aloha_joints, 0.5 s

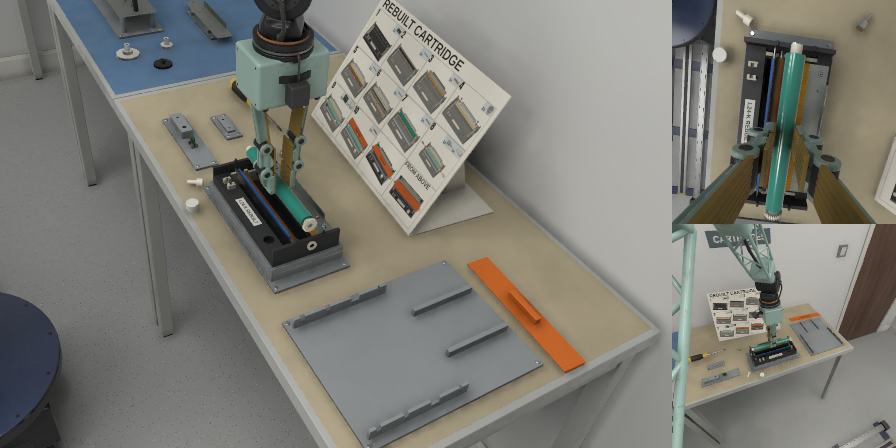R joints 34 32 107 0 42 -125, 628 -408 106, 0 0 -100, 100 0 0, 23. Torso joints 15. Base. Camera 197 -1220 818, 43 62 -66, 86 -50 8
[0.600, 0.551, 1.865, 0.004, 0.725, -2.176, 0.13, 0.015, 0.000, 0.000, 0.000]

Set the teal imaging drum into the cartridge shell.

[0.599, 0.580, 1.881, 0.004, 0.681, -2.177, 0.10, 0.015, 0.000, 0.000, 0.000]
